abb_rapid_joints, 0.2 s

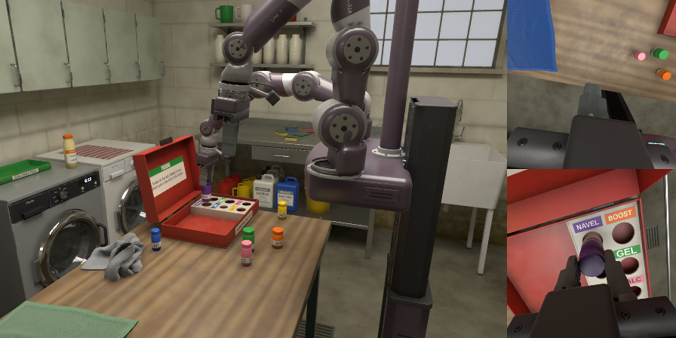R joints 6 70 8 57 0 38 0, 611 -245 142, 11 -2 -99, -9 -100 0, 35. L joints 19 -5 0 139 2 41 -20, 297 263 418, 10 1 -100, 0 -100 -1, 0. Torso joints 939. Base. Camera -22 1025 623, 31 -91 -29, -95 -32 1
T_ROB_R: MoveAbsJ [5.8,70.4,8.1,57.1,-0.3,37.9,-0.2], vmax, fine, tool0;
T_ROB_R: g_MoveTo 34.9;
T_ROB_L: MoveAbsJ [18.8,-5.3,-0.2,139.1,2.2,40.9,-20.2], vmax, fine, tool0;
T_ROB_L: g_MoveTo 0.0;
Set_torso [939.1];
Set_base [0.0,0.0,0.0];

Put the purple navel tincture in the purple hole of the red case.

T_ROB_R: MoveAbsJ [5.8,72.3,7.8,55.6,-0.3,37.7,-0.2], vmax, fine, tool0;
T_ROB_R: g_MoveTo 30.4;
T_ROB_L: MoveAbsJ [18.8,-5.4,-0.2,139.1,2.2,40.9,-20.3], vmax, fine, tool0;
T_ROB_L: g_MoveTo 0.4;
Set_base [-0.1,0.0,0.0];
